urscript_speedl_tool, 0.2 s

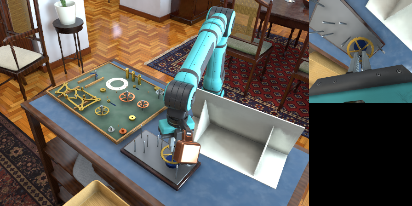R 93 712 671, 0 100 0, 96 0 27, 11. Base. Camera 820, 2 61 79, 100 -3 0

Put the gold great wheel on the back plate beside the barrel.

speedl(in_tool([0.000, -0.001, 0.027, 0.00, 0.00, 0.00]), a=5)
rq_move(255)
set_base([0.000, 0.000, 0.00])
